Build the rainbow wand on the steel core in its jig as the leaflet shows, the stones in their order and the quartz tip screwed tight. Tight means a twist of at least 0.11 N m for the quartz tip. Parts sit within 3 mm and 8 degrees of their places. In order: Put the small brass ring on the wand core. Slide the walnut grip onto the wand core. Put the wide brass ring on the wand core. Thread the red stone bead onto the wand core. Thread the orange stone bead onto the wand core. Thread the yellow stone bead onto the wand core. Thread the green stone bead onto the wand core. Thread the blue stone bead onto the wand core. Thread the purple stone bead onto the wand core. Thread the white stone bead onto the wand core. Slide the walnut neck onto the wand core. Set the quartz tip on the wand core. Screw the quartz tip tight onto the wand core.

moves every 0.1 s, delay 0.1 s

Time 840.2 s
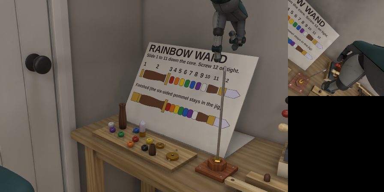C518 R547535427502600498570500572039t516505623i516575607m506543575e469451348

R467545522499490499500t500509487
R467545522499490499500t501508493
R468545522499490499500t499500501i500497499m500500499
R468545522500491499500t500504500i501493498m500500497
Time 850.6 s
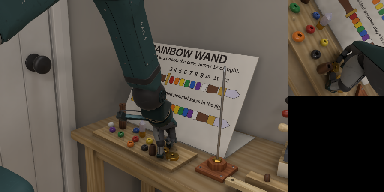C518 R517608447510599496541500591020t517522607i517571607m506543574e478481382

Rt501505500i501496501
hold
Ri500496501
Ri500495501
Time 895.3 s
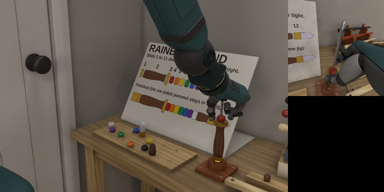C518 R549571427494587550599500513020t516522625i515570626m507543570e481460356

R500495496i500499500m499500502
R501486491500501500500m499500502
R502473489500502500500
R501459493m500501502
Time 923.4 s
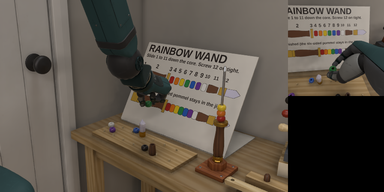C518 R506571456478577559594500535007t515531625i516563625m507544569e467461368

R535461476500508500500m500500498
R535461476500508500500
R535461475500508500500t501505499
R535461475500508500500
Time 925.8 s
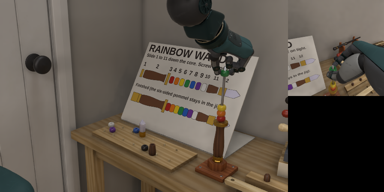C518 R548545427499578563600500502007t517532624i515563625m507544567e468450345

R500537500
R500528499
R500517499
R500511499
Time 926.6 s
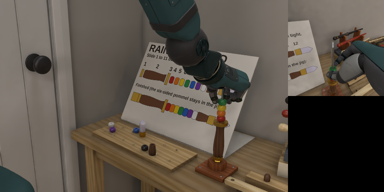C518 R548561427499578563600500502007t517532624i515563625m507544567e476456352

Rt499503499
Rt500501500i500499500
Rt500499500i500501500
Rt500497500i500503500
Rt500495500i500505500
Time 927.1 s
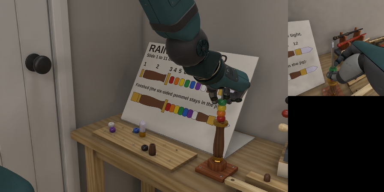C518 R548561427499578563600500502008t516531624i515564626m507544567e476456352

Rt500494500i500505500m500500502
Rt499496500i500503500
hold
R500499499m499500502
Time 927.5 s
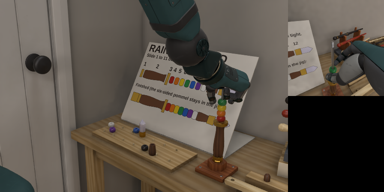C518 R548561427499578563600500502016t516525624i515569625m507544569e476456352

R500491494500501500500
R500481489500502500500m500500502
R500467490m500500502
R500455495m500500502
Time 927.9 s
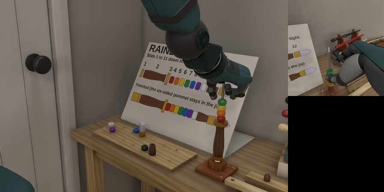C518 R548553423500578563600500500017t515525624i515569625m506544571e472452348

R500447499499500500500m500500502
R498446503498498500500m500500502
R489456515496493499500
R478470528493488498500
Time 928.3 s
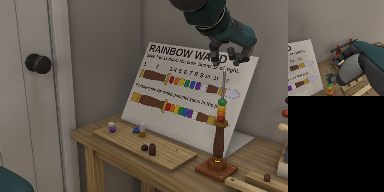C518 R547534424499579562600500502017t515525624i515569625m506543573e464447341

R470487538492484497500
R466500542492483497500
R465516541493484497500
R467527538493484497500
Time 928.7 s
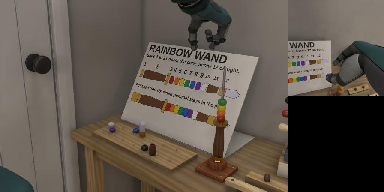C518 R535531439490585551597497525017t515525624i515569625m506543574e461447343

R470537532493485497500
R473543528493486497500
R475546525494487497500
R475547525494487496500
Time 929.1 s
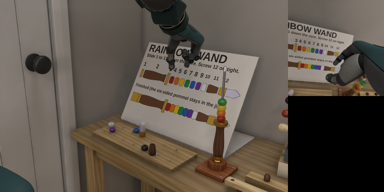C518 R523547451484591539589496544017t515525624i515569625m506543574e464451354

R475547524494487496500
R475546524494487496500
R475546524494487496500
R475546524494486496500
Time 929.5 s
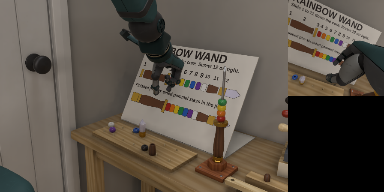C518 R513566460483595527579497561017t515525624i515569625m506543574e467460366

R475545524494486496500
R475544524494487496500
R476539523495488496500
R477533522496489497500
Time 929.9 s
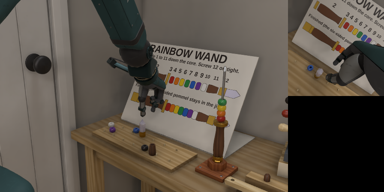C518 R503585470485598515565499576017t515525624i515569625m506543574e469472380

R479526520497491497500
R482521516498492498500
R488513511
R493507506500498500500
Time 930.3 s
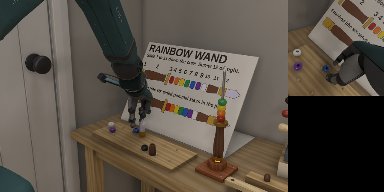C518 R496596477487599508555500584017t515525624i515569625m506543574e467481388

R496503503
R498501501
hold
hold
hold
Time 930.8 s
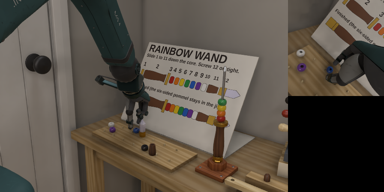C518 R494597478487599508554500584017t515525624i515569625m506543574e466483389

R503505504
R505511507
R504513506
R502511502
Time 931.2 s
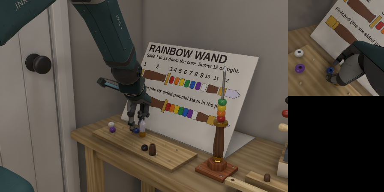C518 R496600480487599508554500584017t515525624i515569625m506543574e467486391

R501507500
R500505500
R500503500
R500501500
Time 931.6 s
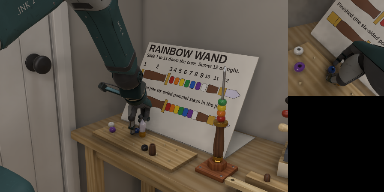C518 R496603480487599508554500584017t515525624i515569625m506543574e468489392

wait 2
Rt500505500i500495500
hold
Rt500505500i500495500
Rt500505500i500494500
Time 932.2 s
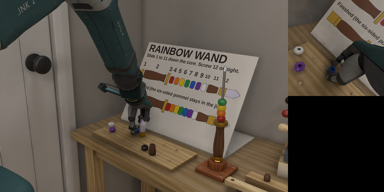C518 R496603480487599508554500584012t515528624i515566626m506543574e468489392

Ri500494500
Rt500504500i500496500
Rt500503499i501496499
R500500500500500500500t500505498i501494498m500500497
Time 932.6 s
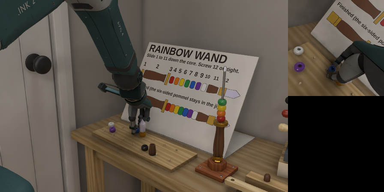C518 R496603480487599508554500584007t515530625i515562626m506544574e468489392

hold
Rt500508498i501493498m500500497
R500497500m500500497
R500493500
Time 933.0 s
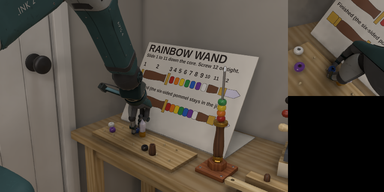C518 R496603480487599508554500584007t515531624i516561626m506544571e468489392

R501486499m500500497
R501478498
R505469494500501500500
R511461489500503500500
